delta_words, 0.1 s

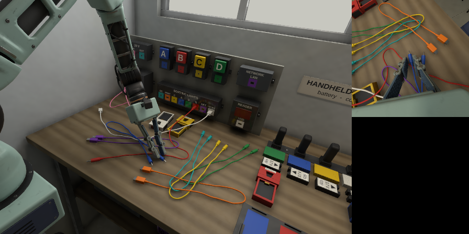R -24 481 559, 41 82 -41, -72 1 -70, 18. Base. Camera 1307, 4 52 86, 100 -8 0

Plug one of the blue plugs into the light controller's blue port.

R right 1 down 4 near 3 tipleft 1 close 18 B500500500
